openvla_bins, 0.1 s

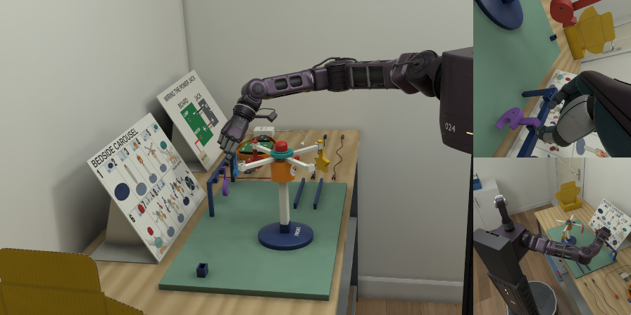R -21 -2 1723, -35 85 40, -22 34 -91, 16, tips 12 20 104, 13 60 106, 5 36 62, -8 34 56, -18 33 50. Base. Camera 730, -7 -94 -34

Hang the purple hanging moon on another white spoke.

126 133 130 128 128 128 43 128 130 128 128 125 128 128 128 128 128 128 128 128 128 128 128 128 128
